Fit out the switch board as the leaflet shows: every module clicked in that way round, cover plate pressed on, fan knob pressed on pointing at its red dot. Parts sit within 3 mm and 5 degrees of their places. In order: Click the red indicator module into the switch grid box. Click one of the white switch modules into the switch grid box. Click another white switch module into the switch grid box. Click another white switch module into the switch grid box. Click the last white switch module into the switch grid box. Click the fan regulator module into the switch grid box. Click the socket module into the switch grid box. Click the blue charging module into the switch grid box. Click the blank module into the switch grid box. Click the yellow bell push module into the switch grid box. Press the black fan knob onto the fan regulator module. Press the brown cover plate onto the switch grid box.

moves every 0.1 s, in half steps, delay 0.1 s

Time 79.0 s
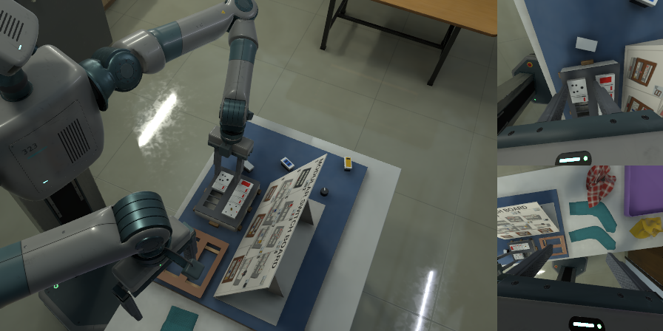C556 R468714326500600500435500424128e388660301 L495812452493599486590500456060e499727544

L613478545520530487500
L623486549522534485500
L623494549524536483500
L625498549525536481500
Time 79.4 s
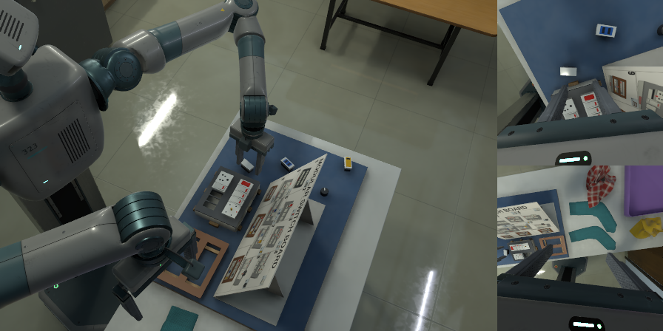C556 R468714326500600500435500424128e388660301 L513809459499600497581500442060e500726544

L625502549523534481500
L621508545521530481500
L611514541516526482500
L583524530
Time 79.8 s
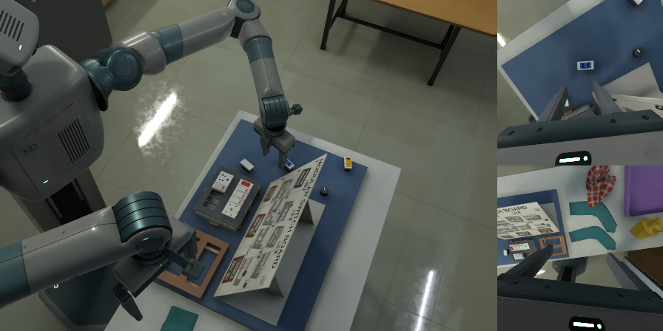C556 R468714326500600500435500424128e388660301 L533810467508599508569500428060e501729542

L555526522506510492500
L528520513
hold
hold
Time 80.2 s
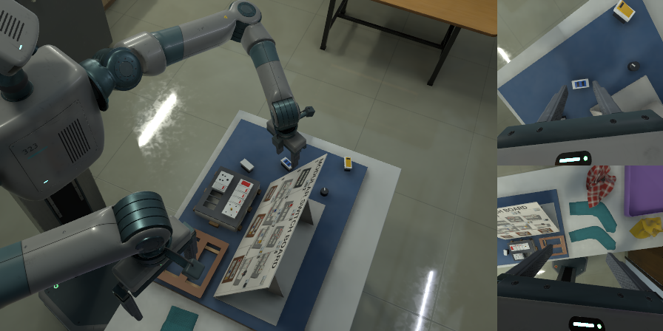C556 R468714326500600500435500424128e388660301 L543814470513599511565500424060e502731540

L498500500
hold
hold
L496512498
L494526498500500500494
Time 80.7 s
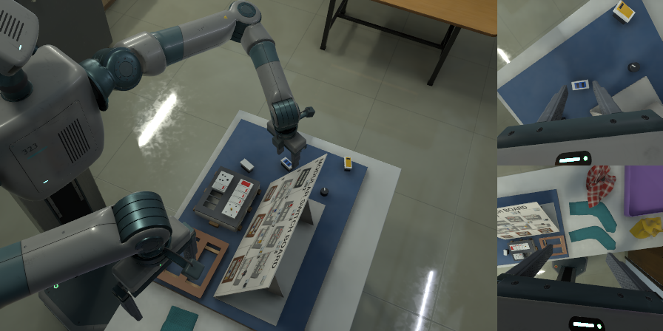C556 R468714326500600500435500424128e388660301 L543814471513598511565500424060e502731540

L494538498
L496538500
L496526500
hold
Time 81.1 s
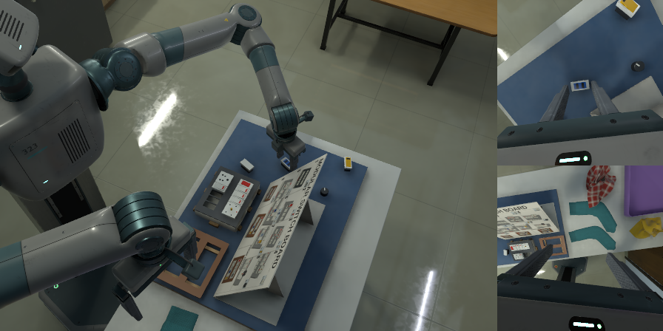C556 R468714326500600500435500424128e388660301 L543819470513599511565500424054e502734539

L498502500
L498498500500500498478
hold
hold
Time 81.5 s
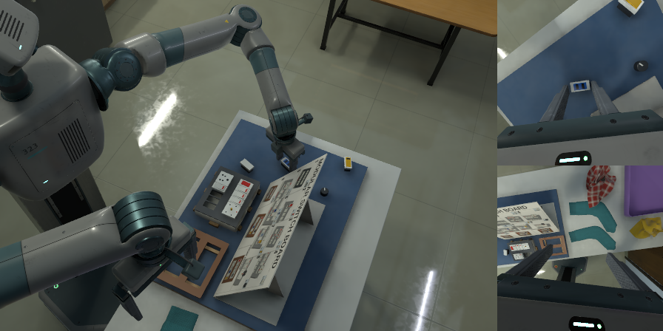C556 R468714326500600500435500424128e388660301 L543821470513598511565500424044e502734539

hold
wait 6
L496480500
L492460498500498500500
L478432489500494500500
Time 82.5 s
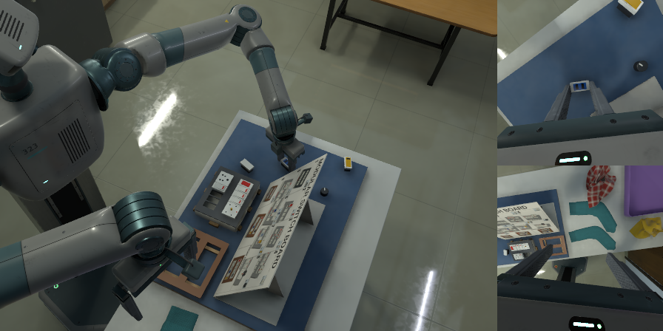C556 R468714326500600500435500424128e388660301 L543821470514598511565500424044e502734539

L459414479500490500500
L427416462500482500500
L401426445500476500500
L380452435500472502500
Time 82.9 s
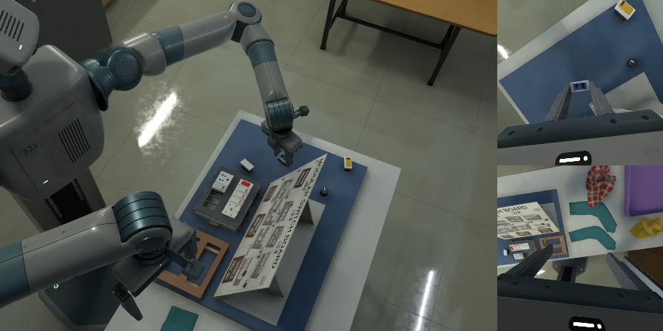C556 R468714326500600500435500424128e388660301 L538809467514598512568499427044e502731540

L370472428500470502500
L364488426500468502500e534576421
L362496424500468502500e539576405
L362500422500468502500e547556391
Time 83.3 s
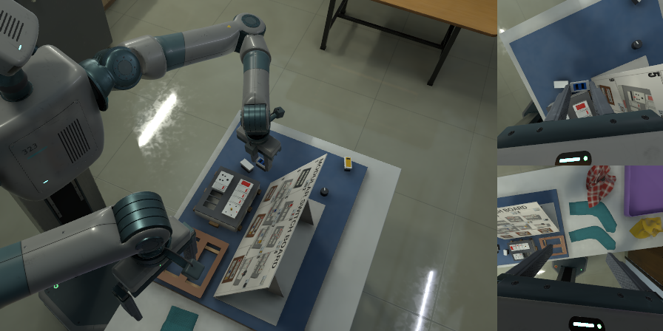C556 R468714326500600500435500424128e388660301 L518803456511598513579499439044e506739532

L364502422500470500500e555532381
L372506428500476500500e555512377
L386512439502482502500e549504379
L413520454502488502500e537500405
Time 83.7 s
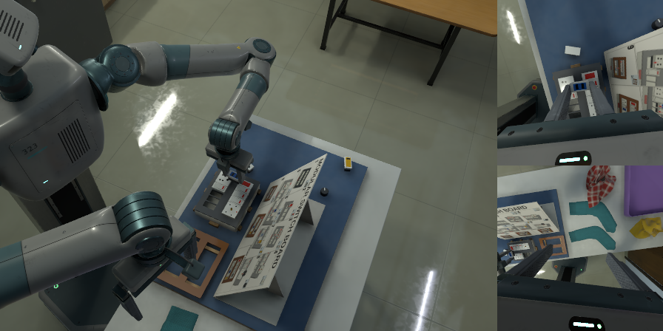C556 R468714326500600500435500424128e388660301 L497804444509598515588499453044e515746514

L439524468e526496433
L466518483
hold
hold
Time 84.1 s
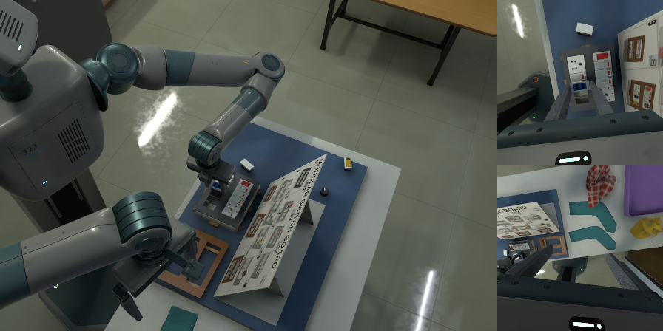C556 R468714326500600500435500424128e388660301 L485807438508598516591500458044e520746501

L496500500
hold
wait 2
L498506500
L498514500
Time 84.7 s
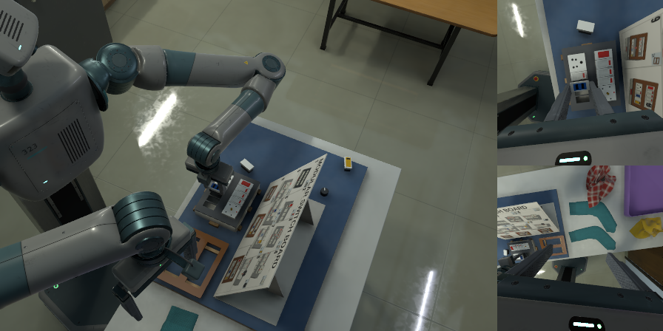C556 R468714326500600500435500424128e388660301 L485808437507598516591500458044e520746501

L496520500
L496524500
L498524498498500500500
L498526500
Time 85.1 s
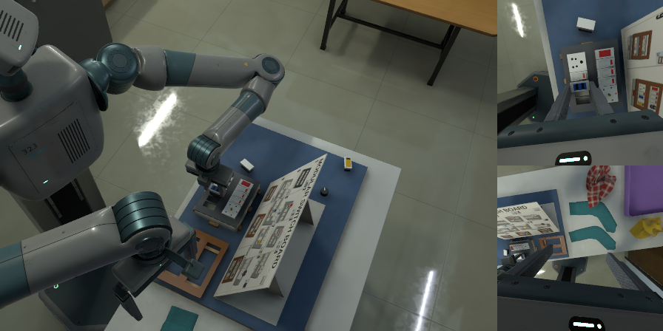C556 R468714326500600500435500424128e388660301 L485811437507598516591500458044e519748501

L498526500
L498526500
L498524500
L498520500
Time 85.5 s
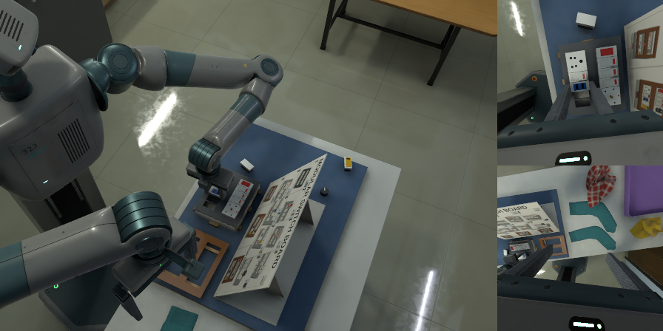C556 R468714326500600500435500424128e388660301 L485816437507599516591500458044e518750502

hold
L498512500
L498506500
L498500500
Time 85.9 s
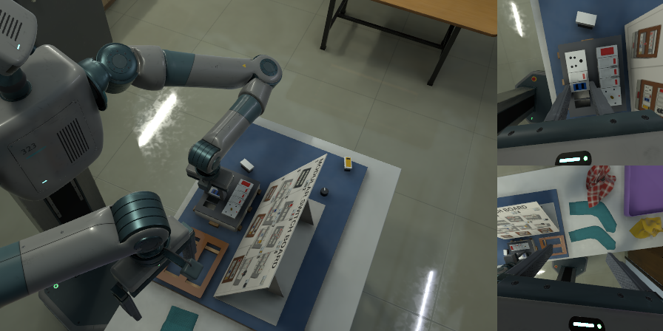C556 R468714326500600500435500424128e388660301 L485816437507598516591500458044e518750502

hold
hold
hold
hold
hold
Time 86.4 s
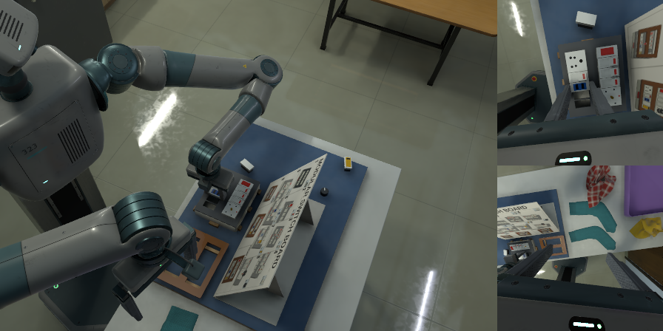C556 R468714326500600500435500424128e388660301 L485816437507598516591500458044e518750502

hold
L498498500
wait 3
L498498500500500500516
hold
hold
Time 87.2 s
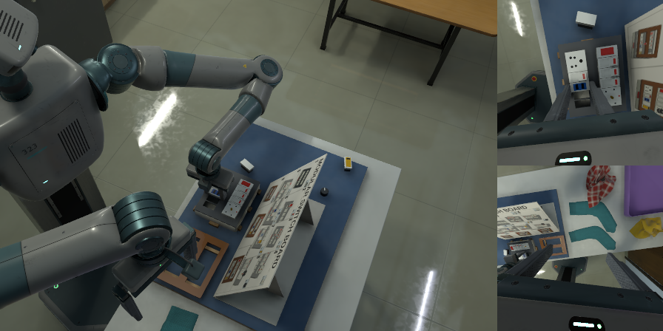C556 R468714326500600500435500424128e388660301 L485816437507598516591500458058e518750502

hold
L498492502
L504478508500502498500
L515464524500508498500
L539458553500518498500
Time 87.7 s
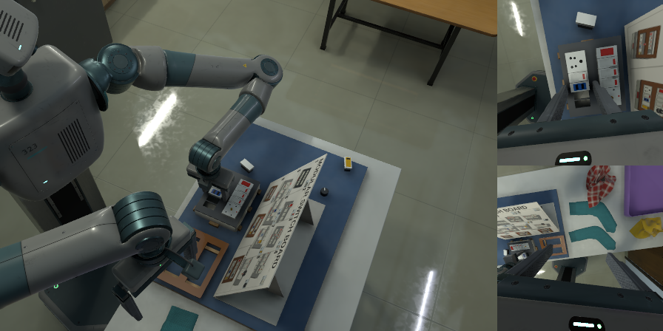C556 R468714326500600500435500424128e388660301 L485815437507598516591500458060e518750503

L562464582500528500500
L581476606500538500500
L589490616500542500500
L589502614500540500500
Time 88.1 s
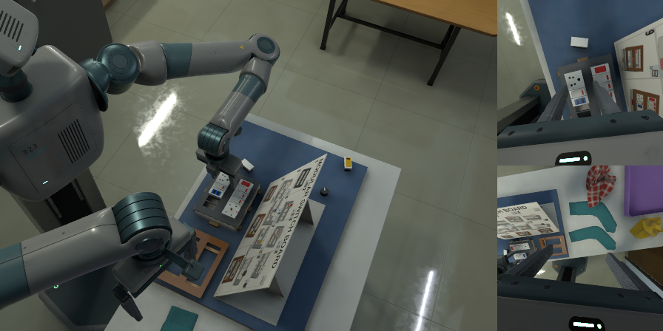C556 R468714326500600500435500424128e388660301 L494810448509598514584500446060e514740519

L579512600500534498500
L556522576500524498500
L535526547
L515520524
